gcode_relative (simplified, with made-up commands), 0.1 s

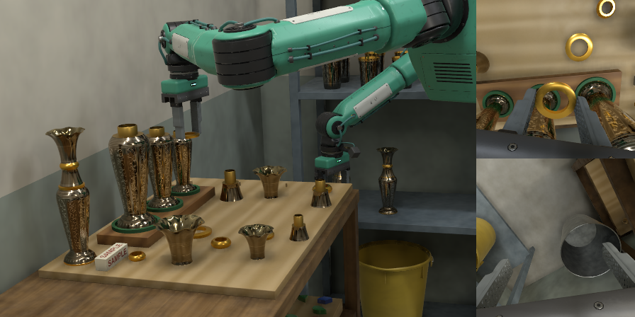R 561 -127 746, 0 0 -100, 0 100 0, 110. L 521 468 1057, 0 0 -100, -13 99 0, 47. Base. Camera -692 1599 1394, 67 -71 -24, -74 -67 -6

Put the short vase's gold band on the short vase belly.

T2 G91 G1 X16.1 Y-15.7 Z2.7 A-0.1 B0.0 C-0.9 S37.6
